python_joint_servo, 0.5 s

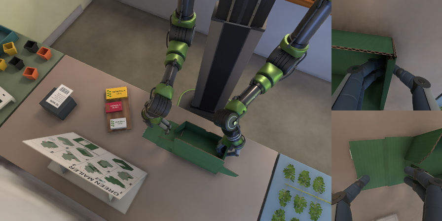R joints -1 -3 93 -24 -94 -82, 443 -219 920, 3 27 -96, 12 95 27, 69, tips 0 -44 145, 12 43 146, -12 42 146. L joints -28 0 85 -39 -91 -63, 463 100 906, 20 -5 -98, 13 99 -3, 5, tips 0 13 145, 12 -9 146, -12 -9 147. Torso joints 826. Base. Camera 820 -75 1936, -42 -13 -90, -30 95 1
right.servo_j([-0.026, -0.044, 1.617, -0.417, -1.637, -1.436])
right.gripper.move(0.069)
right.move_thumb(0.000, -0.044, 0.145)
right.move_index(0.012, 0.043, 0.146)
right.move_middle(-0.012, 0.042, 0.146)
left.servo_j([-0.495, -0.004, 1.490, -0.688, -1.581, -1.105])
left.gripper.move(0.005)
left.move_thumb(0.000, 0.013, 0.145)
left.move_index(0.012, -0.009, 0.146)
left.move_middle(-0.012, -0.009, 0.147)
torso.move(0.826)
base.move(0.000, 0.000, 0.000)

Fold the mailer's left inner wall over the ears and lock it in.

right.servo_j([-0.062, 0.075, 1.465, -0.437, -1.573, -1.501])
right.gripper.move(0.070)
right.move_middle(-0.012, 0.043, 0.146)
left.servo_j([-0.469, 0.020, 1.456, -0.683, -1.628, -1.023])
left.gripper.move(0.000)
left.move_thumb(0.000, -0.017, 0.126)
left.move_index(0.012, 0.014, 0.134)
left.move_middle(-0.012, 0.017, 0.133)
